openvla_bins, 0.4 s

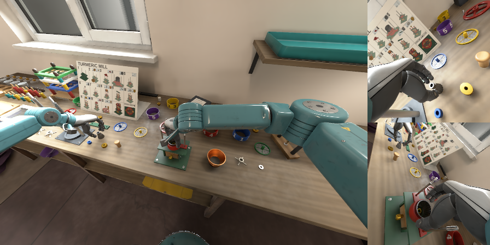R -43 70 523, 1 72 70, -49 -61 63, 61, tips 15 9 124, 24 85 125, 6 84 125. L -446 50 635, 0 71 71, -27 68 -68, 29, tips 15 -24 124, 24 -69 125, 7 -69 125. Base. Head 0 45. Camera 525, 0 -71 -71

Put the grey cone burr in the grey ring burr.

128 128 128 128 128 128 162 128 128 128 128 128 128 128 128 128 128 128 128 128 128 128 49 128 123 128 128 133 128 128 132 128 128 128 128 128 128
